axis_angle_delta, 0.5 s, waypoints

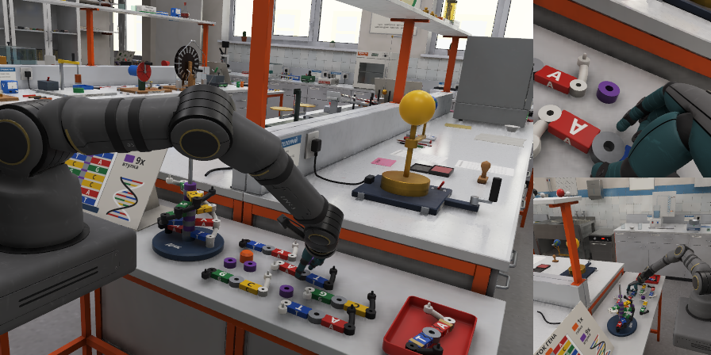R 509 -267 21, 5 42 -91, 99 -12 0, 25, tips 13 13 104, 12 65 105, 5 36 62. Base. Camera -341 -646 487, 83 49 -27, 52 -85 7

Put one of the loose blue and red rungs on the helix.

position: 0.0 0.2 -0.7; rotation: -0.83 -0.11 -0.55 0.1; gripper: 1.4; thumb: 0.0 0.7 0.0; index: 0.0 -0.9 -0.1; middle: 0.0 0.0 0.0
base: 0.0 0.0 0.0
